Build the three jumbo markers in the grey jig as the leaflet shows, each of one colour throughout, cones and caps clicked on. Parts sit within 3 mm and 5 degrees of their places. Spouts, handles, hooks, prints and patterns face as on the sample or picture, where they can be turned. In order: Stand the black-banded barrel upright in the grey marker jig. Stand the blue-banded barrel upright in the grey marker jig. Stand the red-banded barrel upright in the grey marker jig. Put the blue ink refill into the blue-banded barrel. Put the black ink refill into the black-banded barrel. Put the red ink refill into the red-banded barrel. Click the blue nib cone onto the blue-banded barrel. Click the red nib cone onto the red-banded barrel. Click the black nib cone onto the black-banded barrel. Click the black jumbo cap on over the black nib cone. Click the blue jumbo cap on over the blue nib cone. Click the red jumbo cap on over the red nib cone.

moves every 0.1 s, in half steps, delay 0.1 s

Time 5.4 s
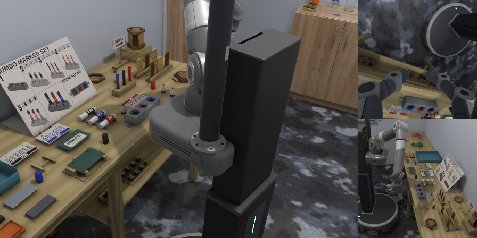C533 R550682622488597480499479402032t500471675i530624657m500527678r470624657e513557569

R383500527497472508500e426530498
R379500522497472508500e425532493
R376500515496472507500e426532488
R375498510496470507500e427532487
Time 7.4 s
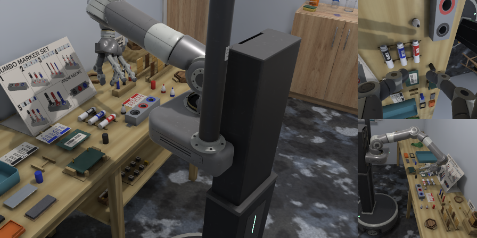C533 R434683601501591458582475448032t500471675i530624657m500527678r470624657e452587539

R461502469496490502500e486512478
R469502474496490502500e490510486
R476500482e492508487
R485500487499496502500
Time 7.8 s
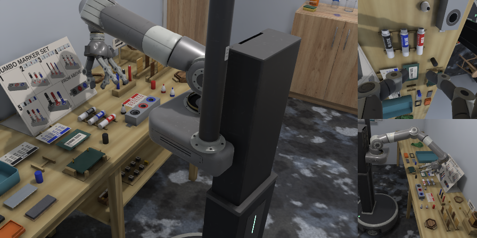C533 R427683595502590456585475454032t500471675i530624657m500527678r470624657e449589535

R493500493
hold
R500500500
hold
hold
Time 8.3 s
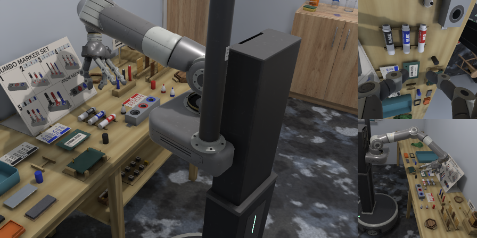C533 R426683594502590456586476455032t500471675i530624657m500527678r470624657e449589534

R491506506497500501500
R479514513494500501500
R464532521493502500500
R451550530492502502500
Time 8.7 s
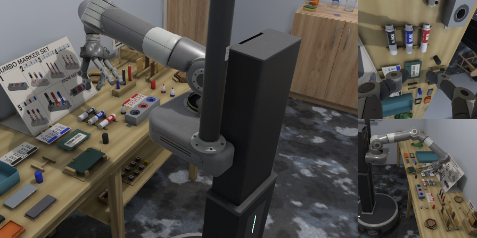C533 R421686597503588453586474456032t500471675i530624657m500527678r470624657e450595540

R451566530493502503500
R458576527493502503500
R469580518495502504500
R481578511495502504500
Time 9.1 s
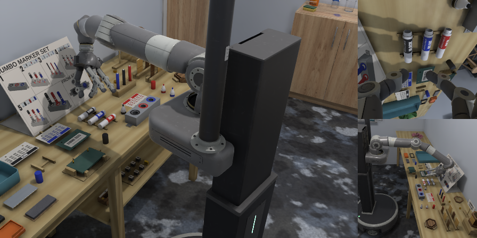C533 R412702602502585448586472457032t500471675i530624657m500527678r470624657e458616555

R489558505
R496536502
R497516501501502503500
R499506502
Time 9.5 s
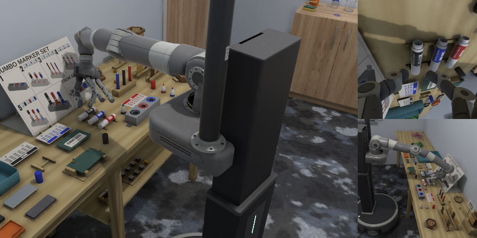C533 R411711602501585447586472457032t500471675i530624657m500527678r470624657e462625560

hold
hold
R504510501
R510524500
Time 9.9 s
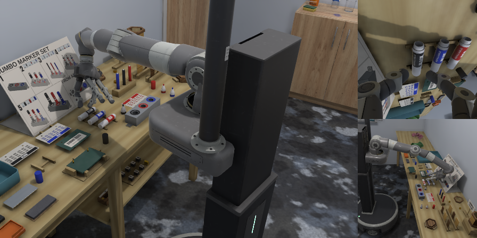C533 R411711603500585447586472456032t500471675i530624657m500527678r470624657e462625560

R511534498
R509534497t500503500m500496500
R507526497t500504500m500495500
R503518499
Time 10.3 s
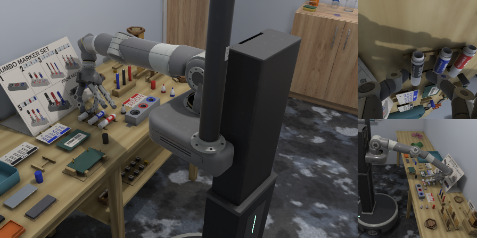C533 R413719602500585447586472456028t500473675i530624657m500524678r470624657e463629560

R503510499t500504500m500495500
Rt500504500m500495500
Rt500504501m500495500
Rt500499500m500498499
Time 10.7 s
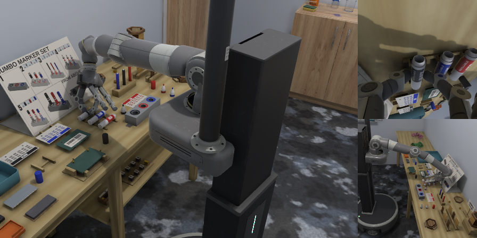C533 R413720602500585447586473456020t500477676i530624657m500520678r470624657e463629560

R500502500t500502499i500497502m500494498r500497502
R500502500501500498500i500493506m500493497r500493506
Rt500504499i500493506m500493498r500493506
Ri500492506r500492506e502490501
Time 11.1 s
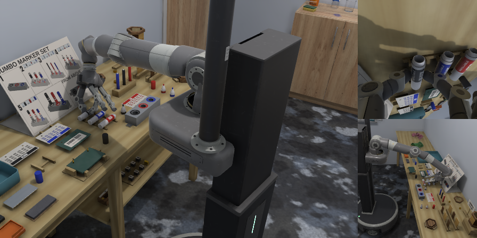C533 R413720602500585447585472456019t500477675i530619662m500520678r470619662e463629560

Ri500492506r500492506e506486506
Ri500492505r500492505
R500500500500500500500t500503499i500492505r500492505e506492506
R501494498m500494498e501484503
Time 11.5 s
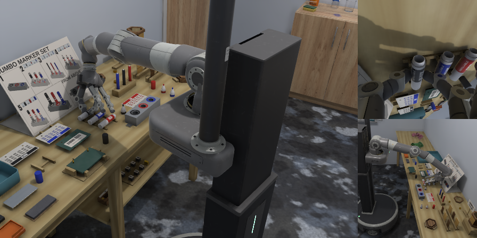C533 R413720602500585447585473456019t500477675i530609669m500520678r470609669e464627561

R501484498t500502499i500495503m500495498r500495503e496476499
R498466499504500498500t500502500i500499500m500496499r500499500
R500452500509502494500i500502499r500502499
R505440496517502490500i500504498r500504498
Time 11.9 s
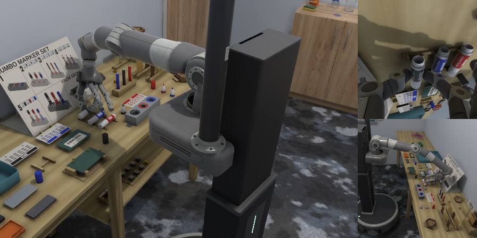C533 R413713602501586450585473454019t500477676i530606670m500519678r470606670e460617558

R512438493523504487500t500503499
R516438491528504483500
R524444492531504482500
R532452492532504481500t500504499m500495499
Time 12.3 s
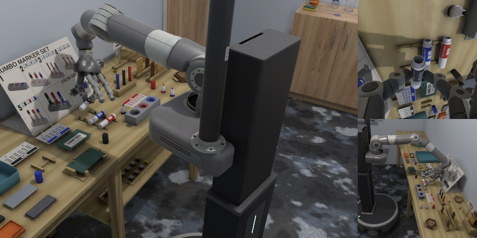C533 R417701601509594468580474446019t500477676i530609669m500520678r470609669e450597542

R540458491531504480500i500499501m500494498r500499501
R543466490529504479500i500497501m500493498r500497501
R547472491529504479500t500504499e472482409
R551478489532504478500i500497501r500497501e472492406
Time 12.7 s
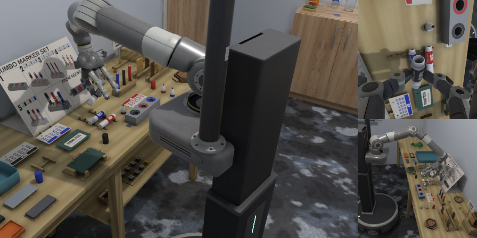C533 R426694600520597486575476438019t500477676i530607670m500519678r470607670e446588527

R554484488532504478500t500505498i500497502r500497502
R556488489530504477500
R557494490530506477500
R556498489530506477500
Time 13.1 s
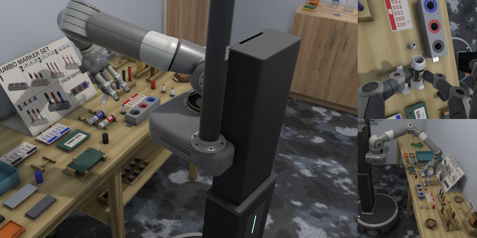C533 R440690598537593509568480430018t500477676i530604672m500519678r470604672e440588503

R556502489530504477500
R553504490530504477500
R550508490527504477500
R547512491527504477500
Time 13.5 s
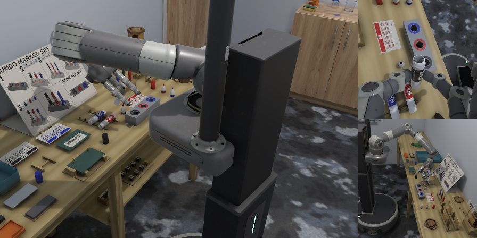C533 R450691596550583525563485424018t500477675i530603672m500519678r470603672e438596491

R544514491530506477500t500504499m500494498
R537518491530506477500
R531522494528504476500m500493498
R525524495526504476500e513612463
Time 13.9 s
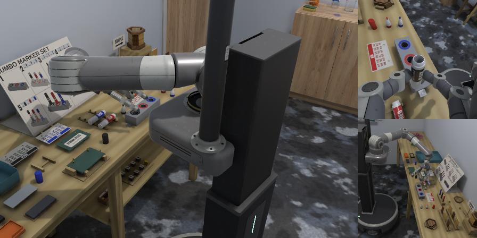C533 R460694594563567539558492419019t500477676i530603672m500519678r470603672e437613477

R517526497525504478500
R511522498521504483500m500495498
R506518499515504488500t500504499i500501499r500501499
R503510499507502493500t500503499i500503498m500496499r500503498
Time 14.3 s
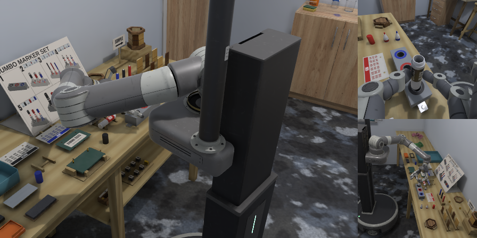C533 R463699594574548547555498416019t500477676i530603672m500519678r470603672e441637471

Ri500504497r500504497
Ri500505497r500505497
hold
hold
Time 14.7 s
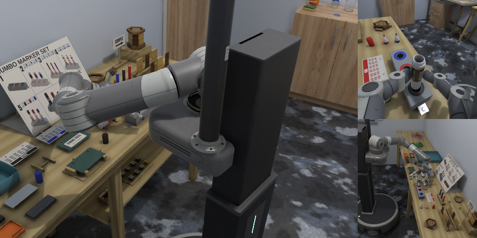C533 R463699594575547548555498416019t500477676i530609669m500520678r470609669e441638471

R501506498497500501500
R499514497496500502500
R498520499
R500526500e498502511
R500532500e499504509
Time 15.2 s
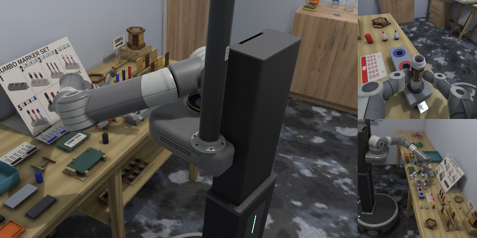C533 R463703593574548547555497416019t500477676i530609669m500520678r470609669e441638472

R500534500i500501499r500501499e498502511
R500528500e498502511
R500520500
R500512500
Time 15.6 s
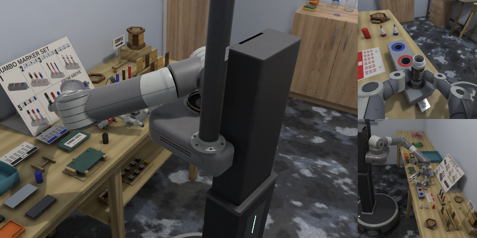C533 R463709593574548547555497416019t500477676i530609668m500520678r470609668e441639474

hold
hold
Rm500496499
R500502500t500501500m500499500
Rt500499500m500501500
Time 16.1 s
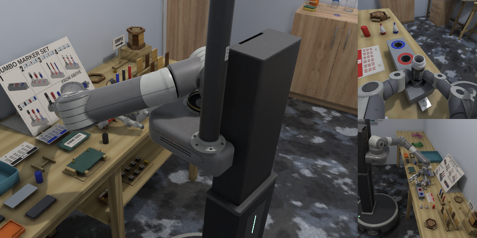C533 R463710593574548547555498416019t500477676i530610668m500520679r470610668e441640474

Rt500498500m500502500
Rt500496500m500503500
Rt500495500m500504500
Ri500507496m500506500r500507496
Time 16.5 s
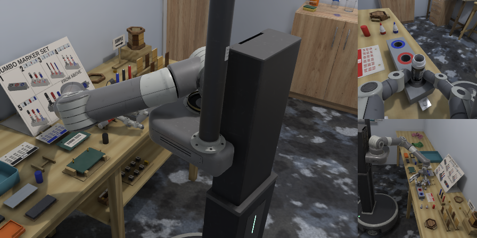C533 R463710593574548547555497416026t500474676i530610668m500523679r470610668e441640474

Rt500497500i500510493r500510493
Ri500510492m500502499r500510492
R497498498i500508494r500508494
R490492493i500506496r500506496
